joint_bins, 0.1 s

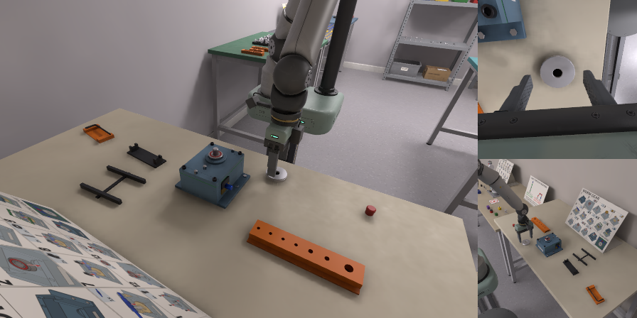R joints -48 29 -32 126 30 32 84, 416 143 43, 0 0 -100, -100 0 0, 72. Torso joints 510. Base. Camera 918 285 421, -72 -37 -59, -47 88 4

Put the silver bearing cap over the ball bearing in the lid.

131 131 131 128 131 124 125 169 128 128 128 128
